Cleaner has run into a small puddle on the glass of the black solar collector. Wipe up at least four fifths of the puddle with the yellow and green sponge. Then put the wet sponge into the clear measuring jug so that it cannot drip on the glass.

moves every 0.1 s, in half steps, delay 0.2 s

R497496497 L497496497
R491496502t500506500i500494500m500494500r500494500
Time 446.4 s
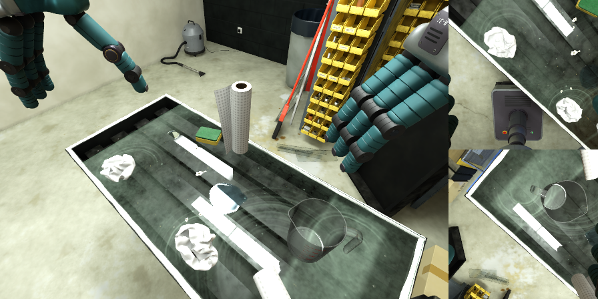C546 R579572325500600500400500495201t500381732i537616735m500616735r463616735e522446236 L418565368500600500600500505202t500620732i537383734m500383734r463383734e377452267

R484496509t500511500i500489500m500489500r500489500
R466494525500502500500t500511500i500489500m500489500r500489500 L493496495
R448494541500506500500t500509499i500489499m500489499r500489499 L490496495
R430492557500512500500t500507499i500489499m500489499r500489499 L489494497
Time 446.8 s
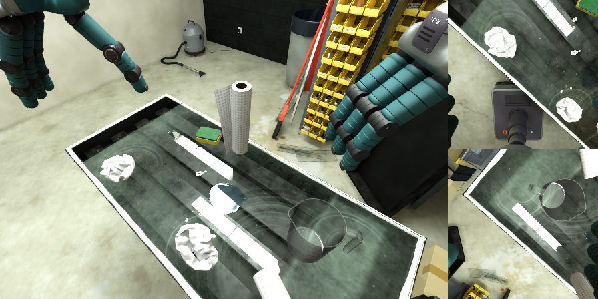C546 R577573326500600500400500495190t500389733i537608735m500608735r463608735e522446236 L418565368500600499600500505202t500620732i537383734m500383734r463383734e377452267

R420492566500518500500t500506500i500489500m500489500r500489500 L486494496
R414494572500526500500t500507500i500488500m500488500r500488500 L485492495
R414494572500532500500t500508500i500487500m500487500r500487500 L483492493
R417492569501536501500t500508500i500488500m500488500r500488500 L482492492
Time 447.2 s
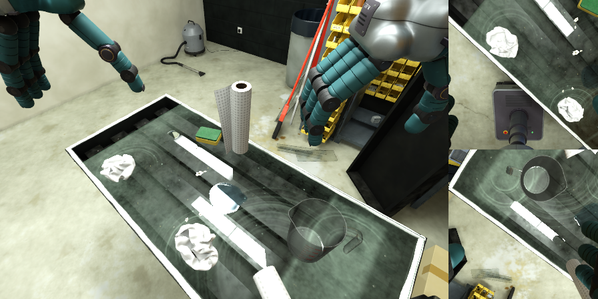C546 R562572340500600500400500507168t500397732i537594734m500594734r463594734e519447242 L416564368500600500600500505202t500620732i537383734m500383734r463383734e376452266

R420492569503536503500t500509500i500488500m500488500r500488500 L479492492
R417494569503536503500t500509499i500488500m500488500r500488500 L476490492
R417494569503536503500t500510499i500488500m500488500r500488500 L475488493
R417494569503534503500t500510500i500488500m500488500r500488500 L473490494
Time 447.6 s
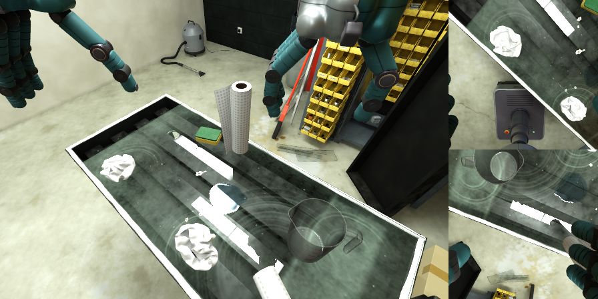C546 R545571356499600500406499535144t500407732i537579734m500579734r463579734e512449252 L413563367500600500600500505202t500620732i537383734m500383734r463383734e374450265

R417494569503534503500t500511500i500488500m500488500r500488500 L475492493
R417494569504536502500t500511500i500488500m500488500r500488500 L475490493
R417494569504536502500t500512500i500495500m500495500r500495500 L475488493
R417492569504536502500t500512500i500495500m500495500r500495500 L475490493
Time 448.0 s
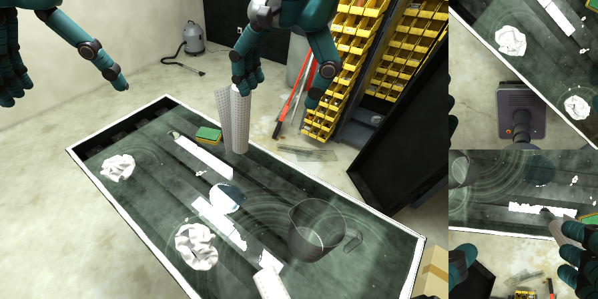C546 R527571372498600501420497560118t500418732i537565734m500565734r463565734e505454263 L408562366500600500600500505202t500620732i537383734m500383734r463383734e371448263

R418494568504536502500t500511500i500496500m500496500r500496500 L475492493
R417494569504534502500t500512500 L475490493
R417494569504534502500t500501500i500499500m500499500r500499500 L476488492
R417494569506536500500t500506500i500495500m500495500r500495500 L476490492
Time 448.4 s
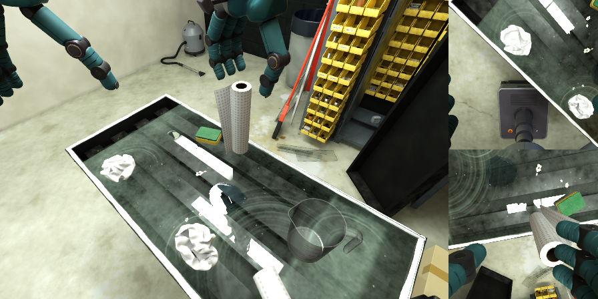C546 R509570388497600503441496581099t500431732i537558734m500558734r463558734e495460274 L403561365500600500600500505202t500620732i537383734m500383734r463383734e368447261

R418494568506536500500t500502500i500499500m500499500r500499500 L475490493
R418496568506536500500t500505500 L475490493
R417502569504536502500t500501500 L475490493
R421514565504534502500t500508499i500497499m500497499r500497499 L476492492
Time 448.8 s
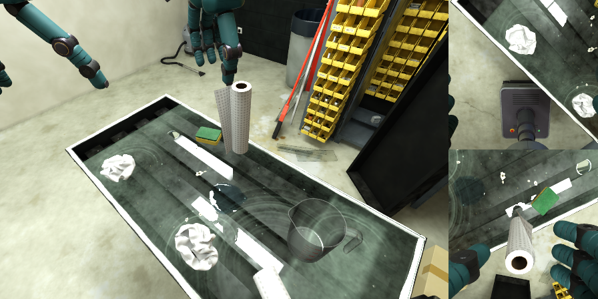C546 R492569403498600505466495594091t500436732i537555735m500555735r463555735e483470286 L398559364500600500600500505202t500620732i537383734m500383734r463383734e365445259

R430526560504532499500t500503500i500501500m500501500r500501500 L478492493
R437540556506532500500 L479490492
R446562548506534500500 L478490493
R458584537506534500500 L478490493
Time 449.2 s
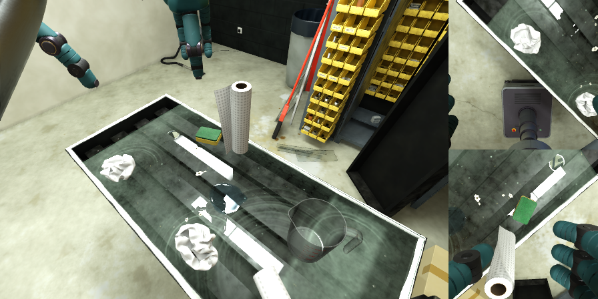C546 R475573418500600506493494600086t500441732i537555734m500555734r463555734e472489299 L393558363500600500600500505202t500620732i537383734m500383734r463383734e363444258

R474600525506534500500 L478490493
R491604514506534500500 L479490492
R503606503506528500500e507518505 L482490492
R507608496506520500500 L485492492
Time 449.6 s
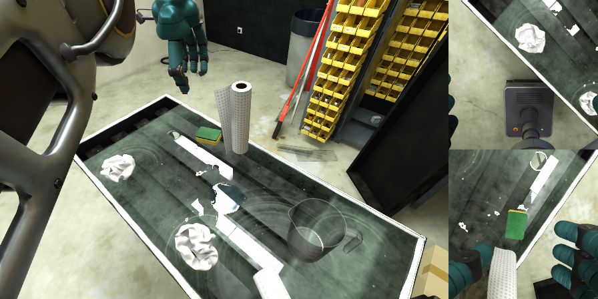C546 R467592426502600507520493598088t500440732i537557734m500557734r463557734e464509306 L388556363500600500600500505202t500620732i537383734m500383734r463383734e360443256

R509606495506512500500 L486494494
R509598495506506500500 L488494495
R509582495 L489494497
R509560495 L492494497
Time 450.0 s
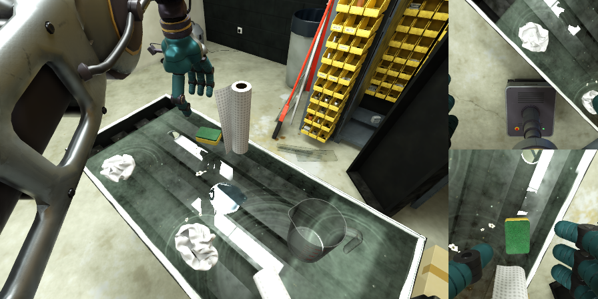C546 R468616426504600508534491593088t500440732i537557734m500557734r463557734e465513307 L385556362500600500600500505202t500620732i537383734m500383734r463383734e359442255

R507538493503500500500 L493494495
R505520493
hold
hold
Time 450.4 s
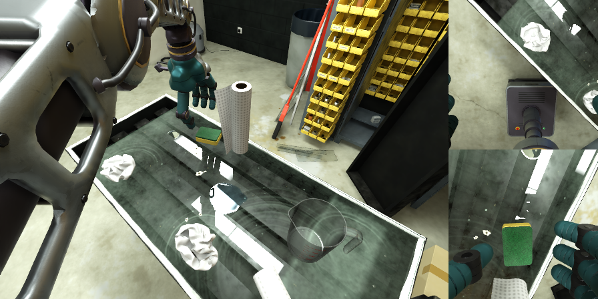C546 R469629426504600509535490593088t500440732i537557734m500557734r463557734e466516308 L384555362500600500600500505202t500620732i537383734m500383734r463383734e358442255

hold
hold
hold
hold
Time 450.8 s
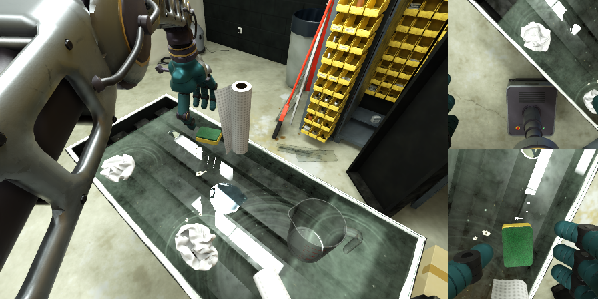C546 R470629426504599510535490593088t500440732i537557734m500557734r463557734e466516308 L384555361500600499600500505202t500620732i537383734m500383734r463383734e358442255

R499494493 L497496494
L497494494
R499492493
hold
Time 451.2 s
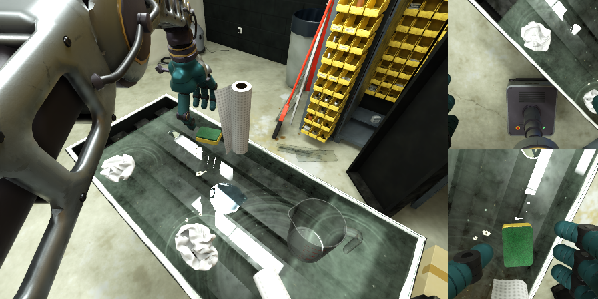C546 R470629426504599510535490593088t500440732i537557734m500557734r463557734e466515308 L383555361500600499600500505202t500620732i537383734m500383734r463383734e358442254

hold
hold
R500508494
R500520492 L499496496
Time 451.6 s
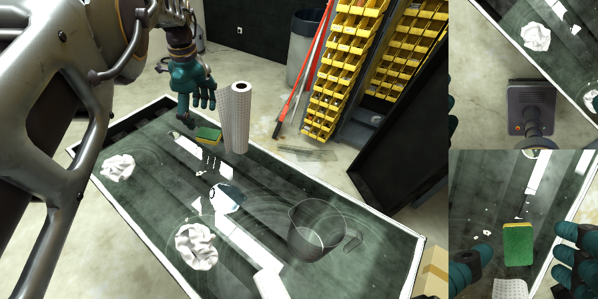C546 R469629426504599510535490593088t500440732i537557734m500557734r463557734e466514308 L383555361500600499600500505202t500620732i537383734m500383734r463383734e358442254

R499538490
R500550492501498501500
R500558492
R500554492
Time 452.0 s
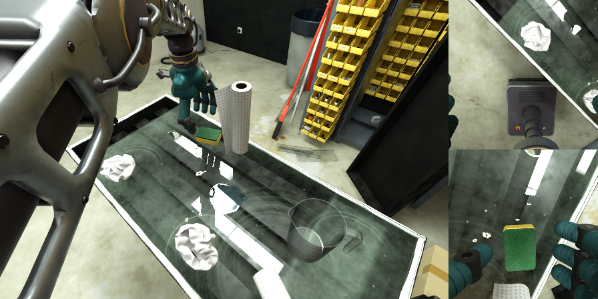C546 R470635425504599509535490593088t500440732i537557734m500557734r463557734e466516308 L383555361500600500600500505202t500620732i537383734m500383734r463383734e358442254

R497542494501498499500
R499532496
R500518497
R502510496
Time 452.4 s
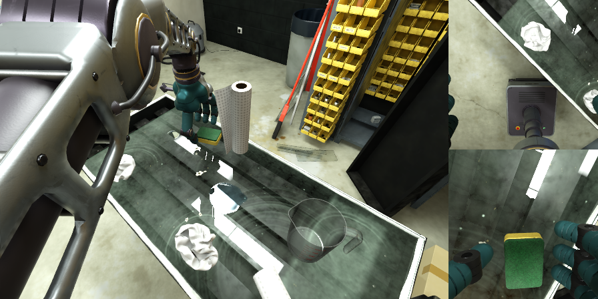C546 R470647424503600509533490594088t500440732i537557734m500557734r463557734e466523309 L384555361500600499600500505202t500620732i537383734m500383734r463383734e358442254

R499502496
hold
hold
hold
